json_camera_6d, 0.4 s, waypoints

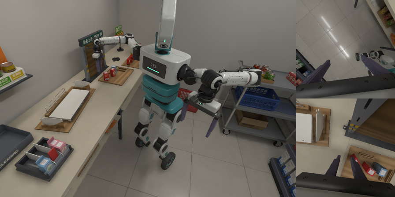R -456 -275 1470, -7 80 60, 11 -59 80, 42. L 224 132 751, -7 79 60, -73 -45 52, 128. Base. Camera 851, 7 -79 -60
{"right": {"position": [-0.456, -0.275, 1.470], "rotation": [-0.992, -0.120, 0.043, 0.106, -0.591, 0.799], "gripper": 0.042}, "left": {"position": [0.224, 0.132, 0.751], "rotation": [-0.684, 0.403, -0.608, -0.726, -0.454, 0.517], "gripper": 0.128}, "base": [0.000, 0.000, 0.000]}

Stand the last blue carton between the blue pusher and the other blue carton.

{"right": {"position": [-0.456, -0.274, 1.469], "rotation": [-0.992, -0.120, 0.042, 0.106, -0.594, 0.797], "gripper": 0.042}, "left": {"position": [0.224, 0.134, 0.751], "rotation": [-0.684, 0.401, -0.609, -0.726, -0.456, 0.515], "gripper": 0.128}, "base": [-0.068, 0.006, -0.161]}
